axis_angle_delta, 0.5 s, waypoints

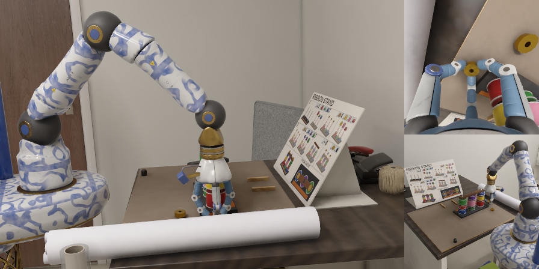R 446 -294 29, 0 0 -100, 26 97 0, 25, tips 0 -21 146, 18 10 146, -18 10 145. Base. Camera 68 -1286 449, 33 92 -20, 94 -35 -5

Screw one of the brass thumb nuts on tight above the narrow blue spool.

position: 0.4 0.9 9.2; rotation: -0.13 -0.13 -0.98 1.5; gripper: 1.0; thumb: 0.0 0.6 -0.2; index: -0.9 -0.5 -0.3; middle: 0.7 -0.5 -0.4
base: 0.0 0.0 0.0
